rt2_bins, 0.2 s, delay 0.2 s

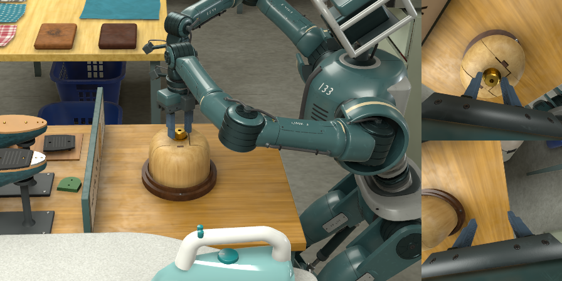R 474 -224 133, 1 0 -100, 1 -100 0, 69. L 474 2 142, 0 0 -100, -83 -55 0, 41. Base. Camera 523 1572 1039, -7 -86 -51, -100 7 3

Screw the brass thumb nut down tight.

0 128 128 128 128 128 128 96 128 128 128 128 128 189 159 128 128 128
